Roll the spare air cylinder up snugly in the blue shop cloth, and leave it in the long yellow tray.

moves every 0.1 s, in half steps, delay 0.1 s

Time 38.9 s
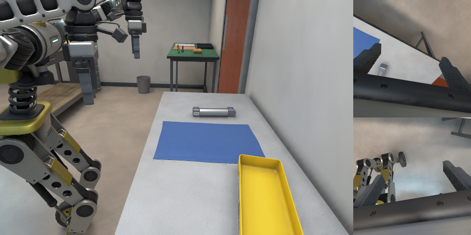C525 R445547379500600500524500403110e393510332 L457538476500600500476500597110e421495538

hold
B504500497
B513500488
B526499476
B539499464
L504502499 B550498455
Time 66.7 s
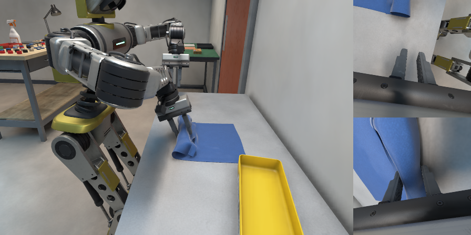C525 R506595415538593498408538506035e473529347 L497568471498593463400500506019e493516564

R502498499500500511500
R504492498500500526500
R507490497502500549500e514490514
R510492498503500572500e528498527
R512492502505500582500
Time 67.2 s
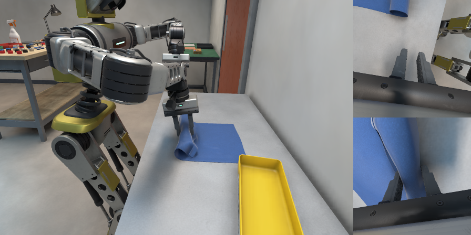C525 R507594415511599499401511506035e475527348 L497568471498593463400500506019e494516564

R512494504506500579500
R513496501507500575500
R514498498506500569500
R514500498503500561500
R513502499502500553514e539522586
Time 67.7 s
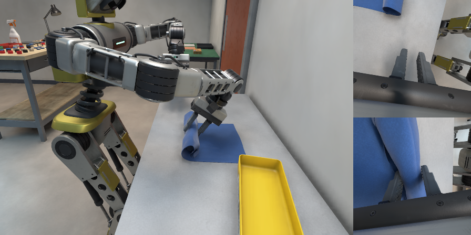C525 R511593415442582504418442505035e488532365 L497569471498593463400500506019e494516564

R509502501503502533500e524508559
hold
hold
R503510497498500496511
R511498495498500490500
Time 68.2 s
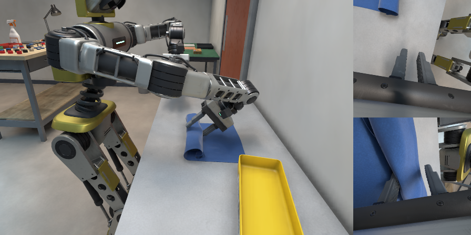C525 R512591415426567505433426503054e493535377 L496568471498593463400500506019e494516564

R521490494497502477520e501462480
R521482494495502457500e490430454
R513484495495502439500e471426430 Le500498500
R507486497496500431511
R495504498495500429500
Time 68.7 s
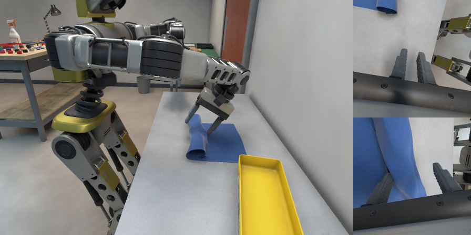C525 R516587415462592502408461506086e488520364 L496569471498593463400500506019e494516564

R485520500495502429497
R484532502497500434500
R493536503497498445476
R503528501496500448500
R511514500497500445467
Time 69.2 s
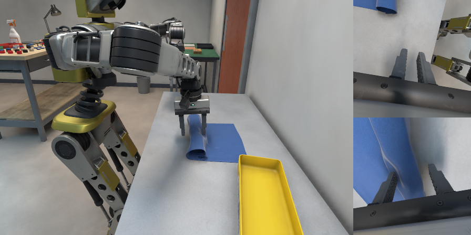C525 R514595415520598498402520506060e479516352 L497568471498593463400500506019e493516564

R509502501499500460500
R503498501500500483500
hold
hold
R502500499
hold
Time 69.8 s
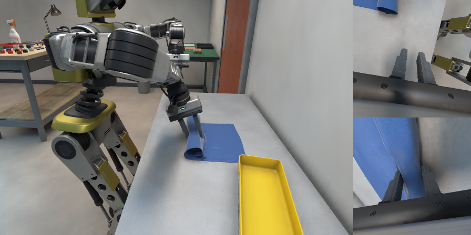C525 R515595415537593498407537506035e478518351 L497568471498593463400500506019e494516564

hold
R499496498500500517500
R497490499502500536500
R497490499503500561500e515504516
R494492500504500580500e531524533
R491494504507500586500
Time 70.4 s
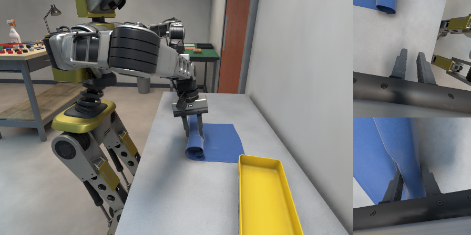C525 R515594414511599498401511506035e479517353 L496569471498593463400500506019e494516564

R491494504508500583500
R493496503506500579500e549538579
R496500502506500573500e543544586
R498502501503500561514
R497502499501500534500
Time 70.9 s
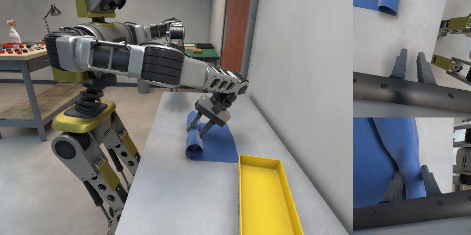C525 R513593415438579504421438505035e492528372 L497569471498593463400500506019e494516564

R499506498499502509500
R498510496
R500508496498500496511
R511494495497500488500
R521486494497502476519
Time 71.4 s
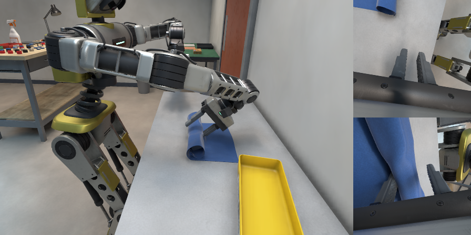C525 R512591415428569504431428504057e494530377 L496568471498593463400500506019e493516564

R519480494496502454500
R514482497496500437500
R506488498496500431511
R493508499495502429500
R482522499495502429497
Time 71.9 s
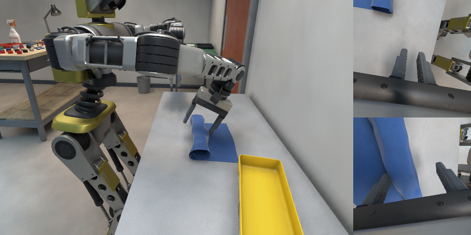C525 R516587415464593502407464506086e487519363 L497568471498593462400500506019e493516564

R486530502496500437500
R494536502497498445477
R504528500496498448500
R509512501496500448467e491506489
R507500501498500464500e496500495
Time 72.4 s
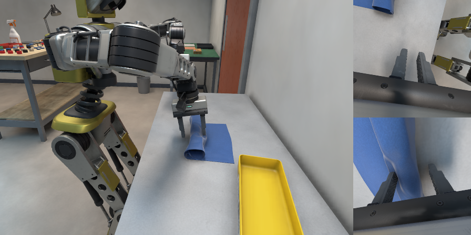C525 R514595415522598498403522506060e478516352 L497569471498593463400500506019e493516564

hold
hold
hold
R500494500502500514500
R499490498501500534500
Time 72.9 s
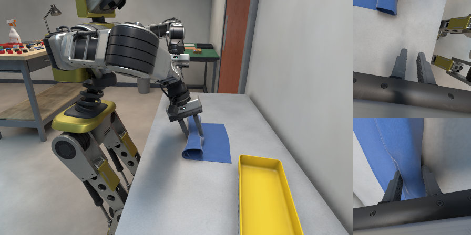C525 R515595415535593498407535506036e478515352 L497569471498593463400500506019e494516564

R497490499502502558500e514510514
R494492500504502578500e530530531
R490496502507500588500e542530550
R491494504509498585500e548534565
R493496503506500579500e548542576
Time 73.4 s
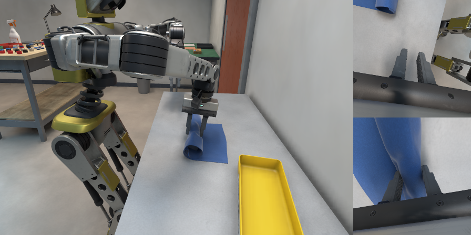C525 R514593414479598500402479507036e484519358 L497569471498593463400500506019e494516564

R494500502505500571500e541546580
R496502502504500563513
R497500499502500538500
R499508498
hold
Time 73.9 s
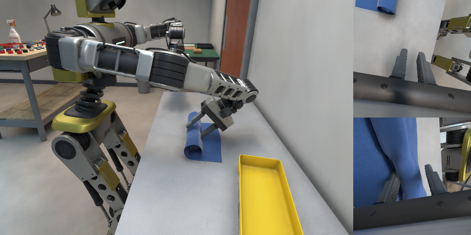C525 R512592415427569505432427504048e494531378 L496568471498593463400500506019e494516564

R501508497499502498510
R509496496498502490500
R521486494497502477520
R519480494495500457500
R514484497495500439500
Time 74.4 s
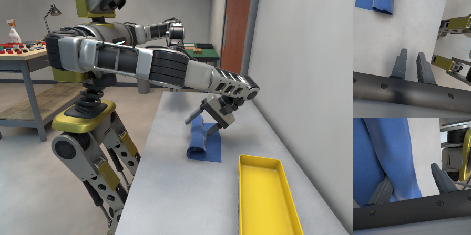C525 R514589415432573505427432504076e493528376 L497569471498593463400500506019e494516564

R507486497496500431511
R495504498495502429500
R483520500495502429497
R484532502495500435500e462476455
R494538502497498445477
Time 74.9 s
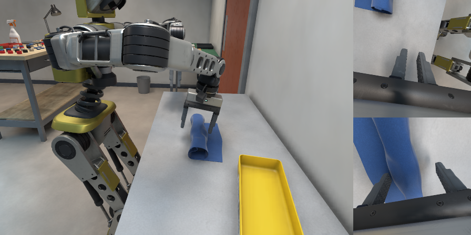C525 R515589414489599500401489507083e482515357 L497568471498593462400500506019e493516564

R504528500498498447500
R509512501497500445466
R507500501498500462500
R503500501500500485500
hold
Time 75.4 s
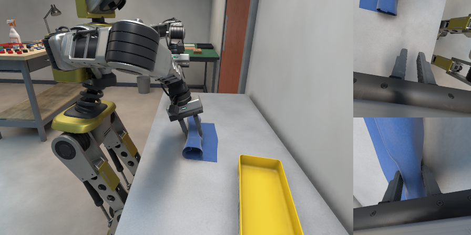C525 R515595415537593498407537506035e478515352 L496568471498593463400500506019e493516564

hold
R502500499
hold
hold
R499494498500500517500
R497490499500500537500
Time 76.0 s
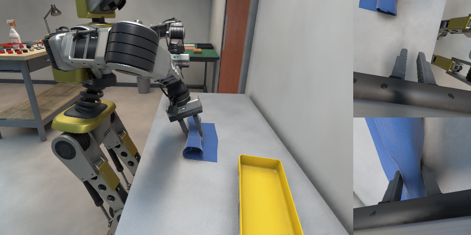C525 R515595415536593498407536506035e478515352 L497568471498593463400500506019e493516564

R498490501502500558500e515498516
R494492500505500576500
R492494501507500581500
R491496504507500581500
R493498503506500579500
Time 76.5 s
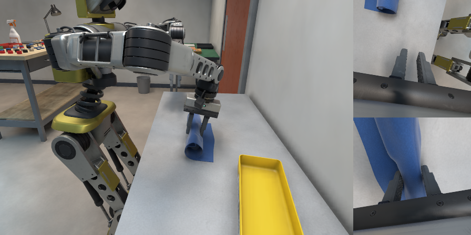C525 R513593414474596501404474506035e484517359 L497568471498593463400500506019e494516564

R494498502506500573500
R496502502505500565514
R498502501501500540500
R499506498499502513500
hold
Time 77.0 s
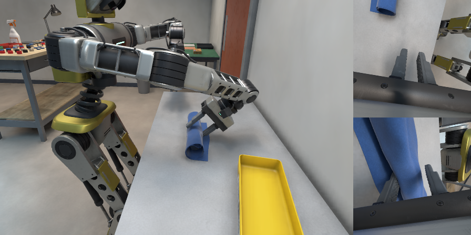C525 R513592415427568505432427504048e494531378 L496568471498593463400500506019e494516564

R498510496499500498510
R509496496498500490500
R522488495497502477520
R521480494496502458500
R513484495496500441500
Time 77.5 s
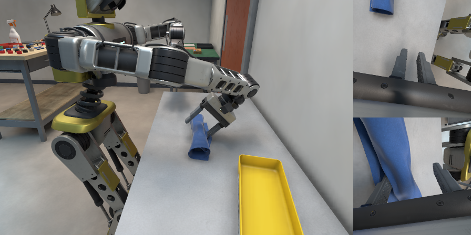C525 R515589415435576504424435505075e493528376 L497569471498593463400500506019e493516564

R507484497494500431511
R496502500495502429500
R483520500495500429497e450456434
R483532500495500435500
R493536503497500445474
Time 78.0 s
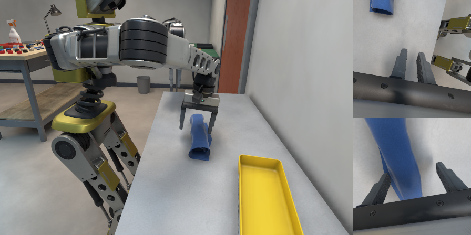C525 R514591414500600499400500507086e481512355 L496568471498593463400500506019e493516564

R503530501498498447500
R510514498497498445460
R509500501499500460460
R503498503500500483490
R503500501498500496490
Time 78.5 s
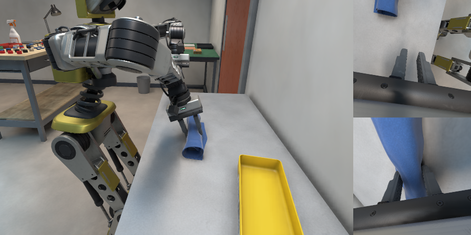C525 R515595415537593498407537506037e478514352 L496568471498593463400500506019e493516564

hold
R499496498501500513500
R497490499501500530500
R497490499503502550500e512498514
R496492500504502569500e522510523
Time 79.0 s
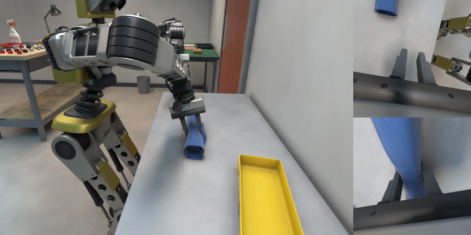C525 R514594415522597498403522506036e479513353 L497568471498593463400500506019e493516564

R494494500506500579500e536526541
R493494503508498583500
R491496504507500581500
R493498503505500576500
R496500502504500569513
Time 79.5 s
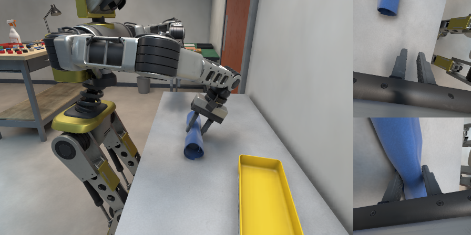C525 R513593415450586503414450506036e488521365 L497568471498593463400500506019e493516564

R497502499502500549500
R499502498502500521500
R498510496
R498512496497500499510
R505502496497500493500
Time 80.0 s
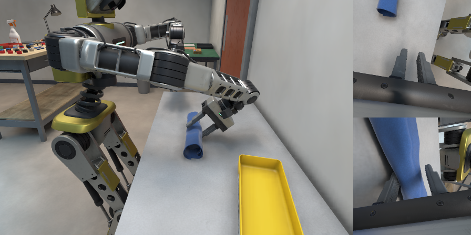C525 R512591415426568505432426503055e494530378 L496568471498593463400500506019e494516564

R519492494497502482520
R524482495496502465500
R517486495495502444500
R509482496494502433511
R497496497495500429500e453436426
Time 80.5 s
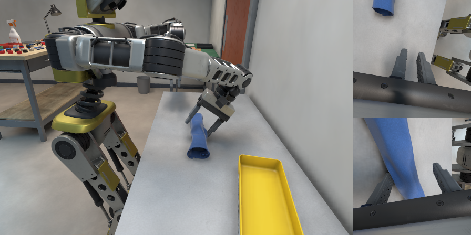C525 R516588415452588503413452506086e491522370 L497569471498593463400500506019e494516564

R487516499495500429500
R483530500496500432497
R492540501497500441500
R501536502499500455477
R507520501499500472500
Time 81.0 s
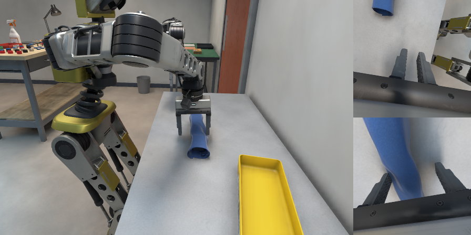C525 R514595415515599499401515507060e480512354 L497568471498593463400500506019e493516564

R507508501498500486466
hold
hold
hold
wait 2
R501490497
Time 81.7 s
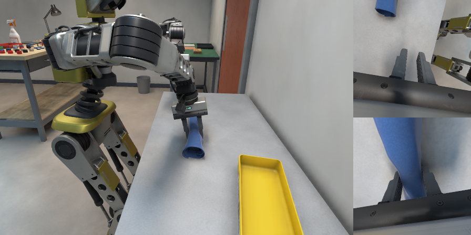C525 R515596415521598499402521507036e480513354 L497568471498593463400500506019e493516564

R503478497
R504458494
R506440489
R513432473
R522434459500502500500
